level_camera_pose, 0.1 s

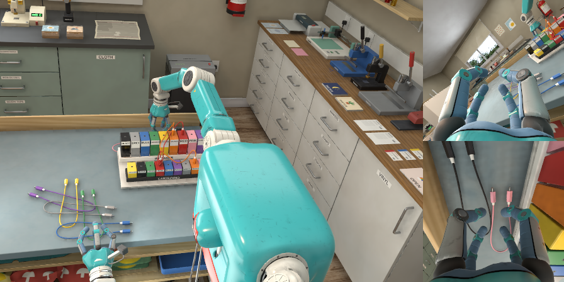R -108 1043 1586, 0 100 0, -48 0 -87, 38, tips 0 -26 123, 26 0 123, 0 25 123, -26 0 123. L -222 940 862, -30 -26 92, 95 0 31, 31, tips 0 22 123, 22 0 123, 0 -22 123, -22 0 123. Base. Camera 1123, 7 56 82, 99 -12 0
R473761647500600500452500413038t500500500i500500500m500500500r500500500 L444735466470474592595500531031t500500500i500500500m500500500r500500500 B500500500

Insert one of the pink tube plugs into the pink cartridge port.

R473764646500600500452500413038 L444735465470474592595500531031
